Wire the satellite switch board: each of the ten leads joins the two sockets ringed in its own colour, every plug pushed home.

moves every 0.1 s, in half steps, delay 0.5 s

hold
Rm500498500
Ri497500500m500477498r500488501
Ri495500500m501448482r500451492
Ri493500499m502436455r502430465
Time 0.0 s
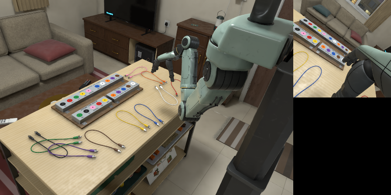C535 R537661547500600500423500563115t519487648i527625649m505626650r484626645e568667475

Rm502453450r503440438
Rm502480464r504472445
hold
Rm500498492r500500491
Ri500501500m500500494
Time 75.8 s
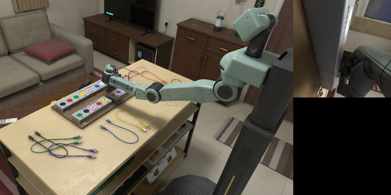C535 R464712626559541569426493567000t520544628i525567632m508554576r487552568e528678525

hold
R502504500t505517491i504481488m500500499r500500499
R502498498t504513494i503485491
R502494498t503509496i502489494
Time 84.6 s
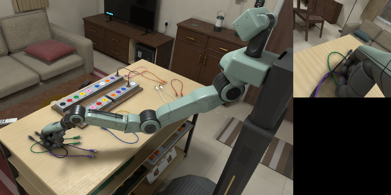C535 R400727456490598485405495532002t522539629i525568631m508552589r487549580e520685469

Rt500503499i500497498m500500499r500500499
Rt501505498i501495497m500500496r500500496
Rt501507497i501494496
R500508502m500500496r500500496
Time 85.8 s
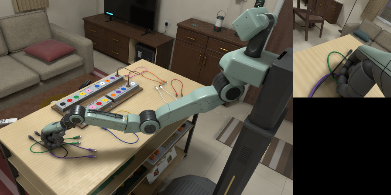C535 R400727456490598485405495532000t522543628i525561630m508553582r487549574e520685469

Rm500500502
hold
Rm500500501r500500501
R502496500
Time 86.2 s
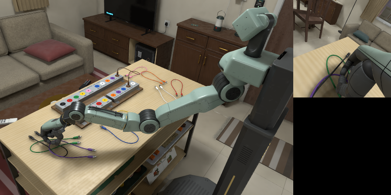C535 R400721456489598485405495532000t522543628i525561631m508553579r487550570e519684469

R508482500
R516466503
R522454503
R524450503i501497498
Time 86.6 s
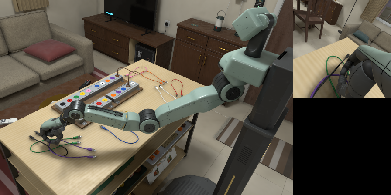C535 R399720456490598485405495532000t522543628i525561631m508553580r487551571e519684469

R526448501t501504499i501496498r500500499
R526448501t501505498m500500499r500500498
R524446501i501495497m500500497r500501497
R524446503t501506498i501494497
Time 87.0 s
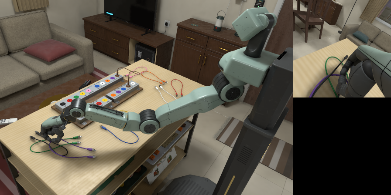C535 R401717456489598485405495532000t522543628i525561631m508553580r487550572e520685469

R526446503t501507497i501494496m500501497r500501498
R526448503
R522454501i501494496
R516462501
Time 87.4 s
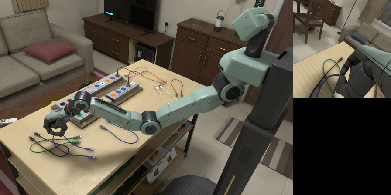C535 R407705457489598485405494532000t522543629i526561631m508553580r487550571e521687469

R510478501t501506498i501495497
R504494500500500498500t500504499i500496498
Rt500503499i500497498m500499502r500499501
Rm500499503r500499502
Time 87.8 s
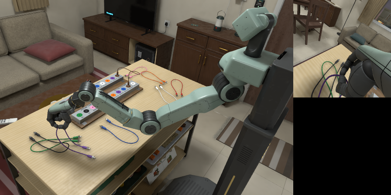C535 R412693457489598485405494532000t522544629i526561630m508554576r487552568e521686469

Rm500499503r500499503
R500498502m500500502
R500496502m500500502
R504484500
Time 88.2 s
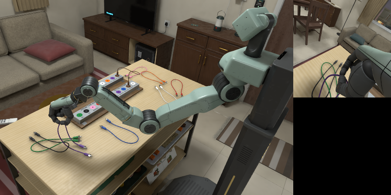C535 R415688457490598485405495532000t522544629i526561631m508554576r487552568e520685469

R510466499r500500501
R516452497
R518444497
R518444497
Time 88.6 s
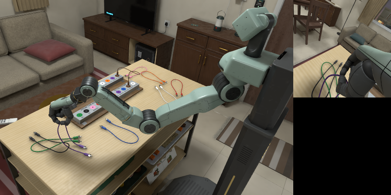C535 R415688457490598485405495532000t522544629i525561631m508553579r487550571e520685469

R518444497
R518444495
R518442497
R518442497
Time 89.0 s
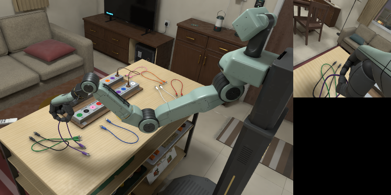C535 R417682457490598485405495532000t522544629i525561631m508553581r487550572e518683468

R518446497500498498500
R516450499
R514458499
R508476498
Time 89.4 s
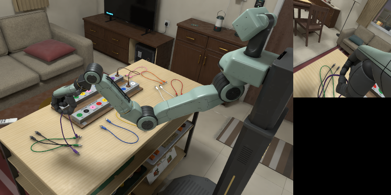C535 R421670456490598485405495532000t522544629i525561631m508553581r487550572e516677467

R502492500
hold
hold
hold
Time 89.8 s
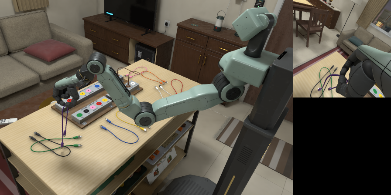C535 R425658456490598485405495531000t522544629i525561631m508553581r487550572e513671466

hold
hold
hold
hold
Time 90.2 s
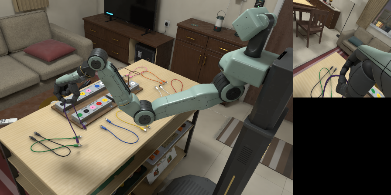C535 R426655456490598485405495531000t522544629i525561631m508553581r487550572e512669466

hold
hold
hold
hold
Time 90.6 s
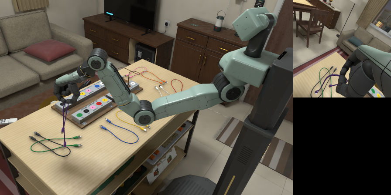C535 R425655456490598485405496531000t522544629i525561631m508553581r487550572e512669466

hold
hold
hold
hold
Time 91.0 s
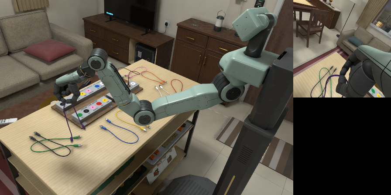C535 R425655456490598485405496531000t522544629i525561631m508553581r487550572e512669466

Re504498500
Re506498500
Re508496500
R502502500e508496500
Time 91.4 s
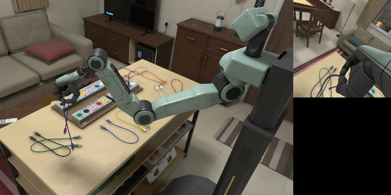C535 R425655456490598485405496531000t522544629i525561631m508553581r487550572e512669466

Re508496500
R500502500e508496500
Re510492501
Re512492501
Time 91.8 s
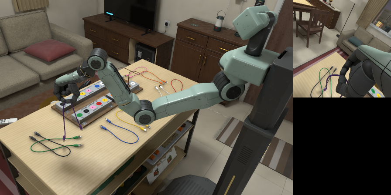C535 R425654456490598485405495531000t522544629i525561631m508553581r487550572e513669466

Re512492501
Re514490501
Re514488503
Re516488503
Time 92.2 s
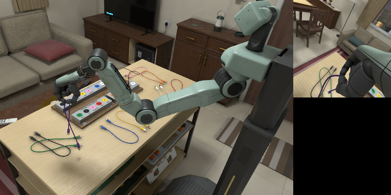C535 R426655456490598485405496531000t522544629i525561631m508553581r487550572e514667466

Re516488503
Re516486503
Re516486503
Re516486501
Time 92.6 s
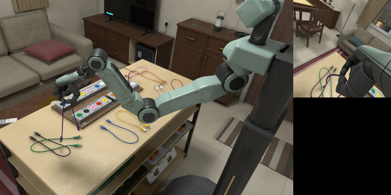C535 R425655456490598485405495531000t522544629i525561631m508553581r487550572e518664467

Re516486501
Re516484503
Re518484503
Re518482503
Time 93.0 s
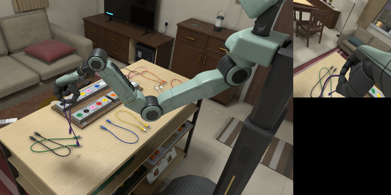C535 R426655456491598485405496531000t522544629i525561631m508553581r487550572e520662467

Re518482503
Re518482503
Re518482503
Re516480503
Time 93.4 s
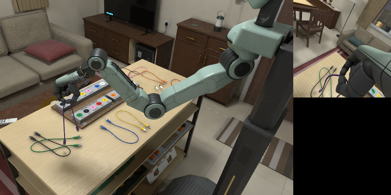C535 R425655456491598485405496531000t522544629i525561631m508553581r487550572e524659468

Re516480503
Re516480503
Re516480501
Re516480501
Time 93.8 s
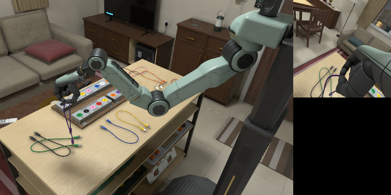C535 R426655456491598485405496531000t522544629i525561631m508553581r487550572e527655468

Re516478501
Re516476503
Re516476503
Re516476503
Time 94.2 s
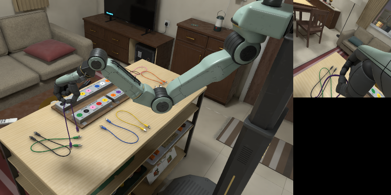C535 R425655456491598485405496531000t522544629i525561631m508553581r487550572e531650469

Re516476501
R500498500e514474501
Re514476501
Re512480501
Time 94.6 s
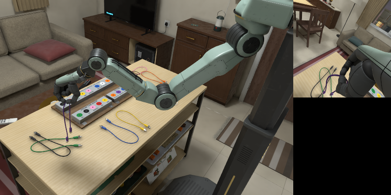C535 R425655456491598485405496531000t522544629i525561631m508553581r487550572e534645469

Re510484501
Re508486500
Re506486500
R502498500e506488500
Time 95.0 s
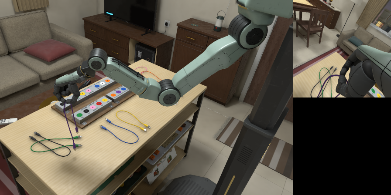C535 R425655456491598485405496531000t522544629i525561631m508553581r487550572e537639470

Re504490500
R500498500
hold
Re502496500
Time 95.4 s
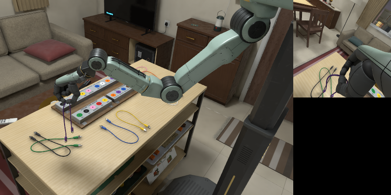C535 R425655456490598485405496531000t522544629i525561631m508553581r487550572e539635470

hold
hold
hold
hold
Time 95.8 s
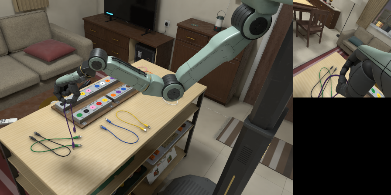C535 R426655456491598485405496531000t522544629i525561631m508553581r487550572e540633470

hold
hold
R517498517500508500500
R536498538498518498500
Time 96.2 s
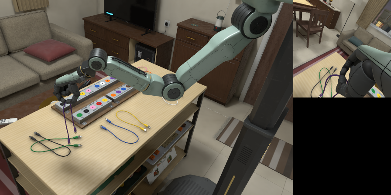C535 R426655456490598485405496531000t522544629i525561631m508553581r487550572e540632470

R557500557498526498500
R568498570498530498500t501504498i501495497m500500499r500500499
R576500574498534498500t501505498m500500498r500500498
R576500576500536498500t501506498i501494497m500501497r500501497
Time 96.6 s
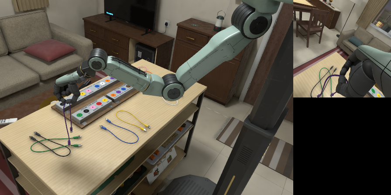C535 R425655456490598485405496531000t522544629i525561631m508553581r487550572e540633470

R574502576500534496500t501506497i501494496m500501497
R574502576498534496500t501507497r500501498
R576500576498536496500
R576500576500536496500i501494496m500500499
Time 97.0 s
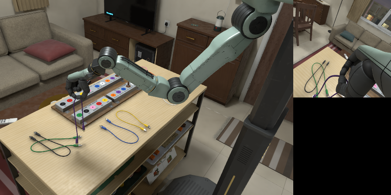C535 R437655467489598486412497548000t522544629i525561631m508553580r487550572e548639473

R576500576500536496500
R574502574500536498500
R574502574500536498500
R574500576500538496500
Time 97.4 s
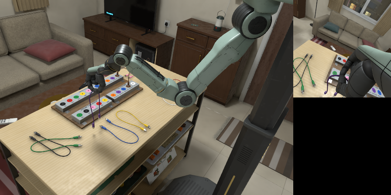C535 R453655484486598487428498569000t522544629i525561631m508554577r487551569e559645477

R576500576498538498500
R574500576500538498500
R572502574500538498500
R568504570500536498500
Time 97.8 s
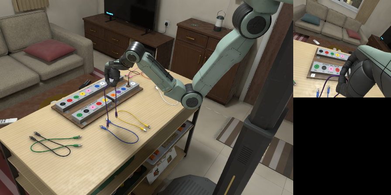C535 R469655500484598490449500586000t522544629i525561630m508554576r487552568e568650480

R564514568500536498500
R560526568500538498500
R554544567500534496500
R548560565500530494500
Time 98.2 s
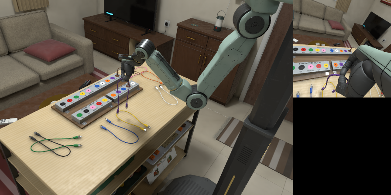C535 R485655517482598494475501597000t522544629i525561630m508554576r487552568e575652483

R546570565500526494500
R544568567500524496500
R546562571502520496500
R546554577504518498500
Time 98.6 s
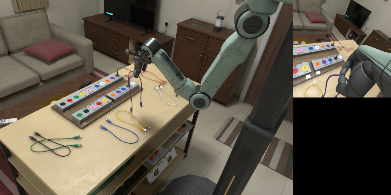C535 R500658532481598498503502600000t522544629i525561630m508554576r487552568e581654486

R550548579506516498500
R552544579508514496500
R552544579508512496500
R550548579506512498500
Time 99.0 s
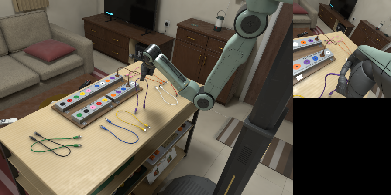C535 R510672547484599501523503597000t522544629i525561630m508554576r487552568e587655487

R546556575506510498500
R542564570506508498500
R539576562504506498500
R533582554502506498500
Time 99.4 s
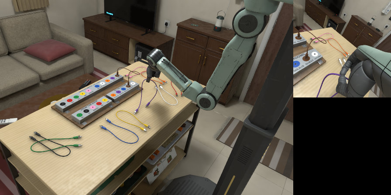C535 R521683564486599505535500594000t522544629i525561630m508554576r487552568e591655488

R527584546
R524582539502502500500
R520572531502502500500
R517556525
